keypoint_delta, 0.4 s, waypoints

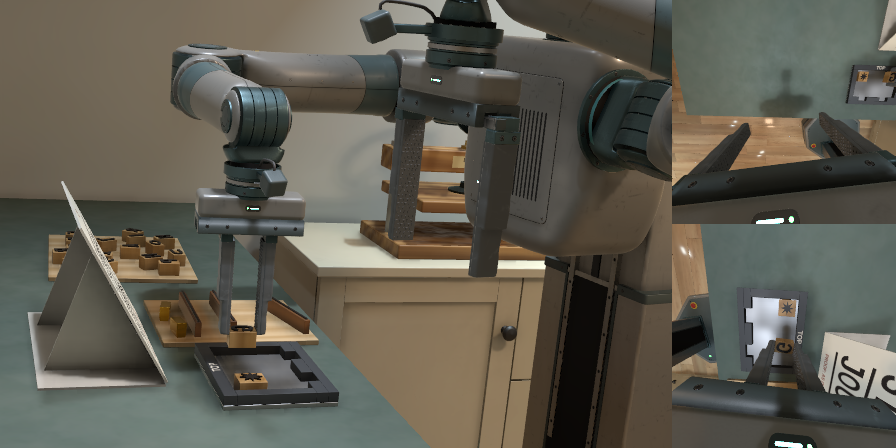R -83 393 1257, 1 100 1, -98 1 -22, 33. L 116 206 954, 0 100 0, -47 0 88, 128. Base. Camera 467, 2 20 98, 100 -9 0

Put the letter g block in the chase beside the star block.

R512505461490501502504500496 L500500501500500499499499499 B500500500
